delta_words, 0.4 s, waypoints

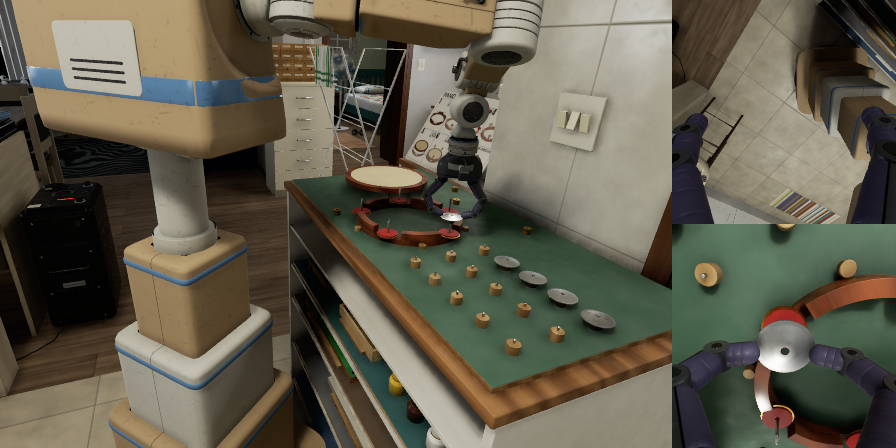R 268 342 841, 0 100 0, -98 0 22, 37, tips 0 -27 130, 0 27 130. L -465 46 1189, 0 100 0, 88 0 -47, 126, tips 0 75 146, 0 -74 147. Base. Camera 1290, 1 40 92, 100 -3 0

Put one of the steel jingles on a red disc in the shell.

R left 1 down 25 away 1 tipaway 0 close 15t500503498i500495498 L right 0 B500500500
